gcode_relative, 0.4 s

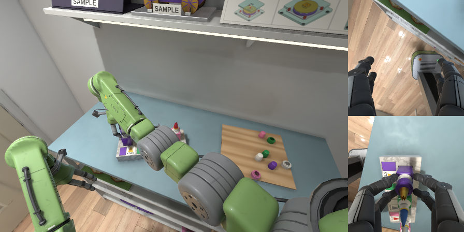R 597 140 132, -2 -6 -100, 100 -3 -2, 31, tips 18 -24 146, 18 23 147, -18 23 146, -18 -24 147. L 395 335 74, 0 0 -100, 0 -100 0, 126, tips 18 74 147, 18 -74 147, -18 -74 147, -18 74 147. Base. Head -10 45. Camera 114 -12 681, 70 -12 -71, -17 -98 0

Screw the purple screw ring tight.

T1 G91 G1 X-1.0 Y-1.0 Z1.1 A3.4 B-1.5 C42.1 S29.3
T1 M100 (thumb) 0.1 1.1 0.0
T1 M100 (ring) 0.0 0.9 0.6
